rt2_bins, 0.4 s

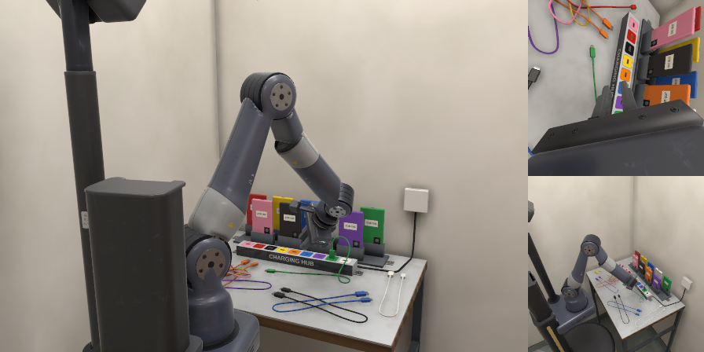R 470 -143 104, 50 49 -71, 69 27 67, 20. Base. Camera -804 -391 590, 94 27 -22, 27 -96 -1

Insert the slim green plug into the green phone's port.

0 128 146 122 175 203 130 209 128 128 128
